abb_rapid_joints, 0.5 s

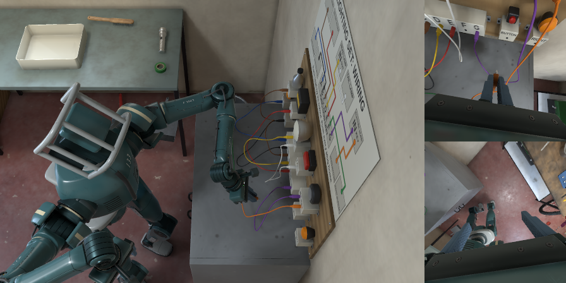R joints 160 49 -118 100 -42 111 -131, 323 -252 1339, 0 0 -100, 0 -100 0, 110. L joints 100 49 -99 117 60 -86 93, 508 226 1065, 52 22 -83, 39 -92 0, 10. Torso joints 452. Base. Camera 671 -365 2421, -26 46 -85, 88 47 -1
T_ROB_R: MoveAbsJ [160.2,49.0,-117.6,100.4,-42.3,110.7,-130.8], vmax, fine, tool0;
T_ROB_R: g_MoveTo 110.0;
T_ROB_L: MoveAbsJ [99.5,48.9,-99.3,117.0,60.3,-86.2,93.1], vmax, fine, tool0;
T_ROB_L: g_MoveTo 10.4;
Set_torso [452.0];
Set_base [0.0,0.0,0.0];

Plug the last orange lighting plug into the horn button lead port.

T_ROB_R: MoveAbsJ [160.2,49.0,-117.6,100.3,-42.2,110.7,-130.9], vmax, fine, tool0;
T_ROB_L: MoveAbsJ [95.1,44.1,-101.2,97.3,57.5,-76.8,85.7], vmax, fine, tool0;
T_ROB_L: g_MoveTo 0.0;
